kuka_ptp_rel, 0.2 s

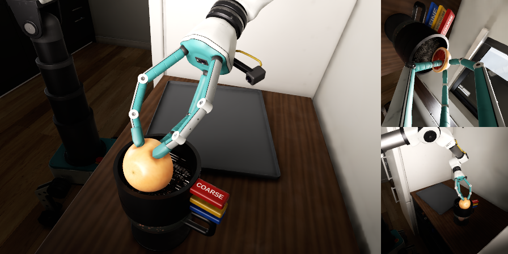R joints -63 145 21 70 -84 93 -41, 485 -563 212, -41 -70 -59, -30 -51 81, 21, tips 0 -13 199, 16 10 199, -15 11 199. Torso joints 425. Base. Camera 541 -793 440, -2 77 -63, 100 7 5

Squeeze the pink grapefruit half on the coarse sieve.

PTP_REL {A1 -0.38, A2 0.17, A3 0.01, A4 -0.60, A5 0.21, A6 0.18, A7 -0.23}
GRIP(20.2)
SET_thumb({thumb_x 0.0, thumb_y -15.1, thumb_z 3.3})
SET_index({index_x 13.5, index_y 7.5, index_z 4.5})
SET_middle({middle_x -12.7, middle_y 6.9, middle_z 3.6})
